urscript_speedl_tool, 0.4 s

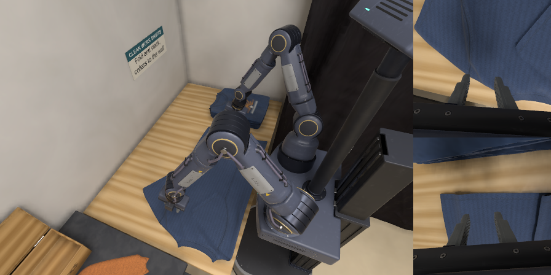R 100 865 903, -21 97 9, 90 23 -38, 40. L -180 864 403, -21 97 9, 90 23 -37, 40. Base. Camera 980, -3 74 67, 100 5 0

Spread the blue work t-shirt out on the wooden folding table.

speedl(in_tool([0.001, -0.112, 0.068, -0.23, 0.00, 0.00]), a=5) # right
rq_move(162) # right
speedl(in_tool([0.059, -0.174, 0.083, -0.24, 0.00, 0.01]), a=5) # left
rq_move(162) # left
set_base([0.000, 0.000, 0.000])
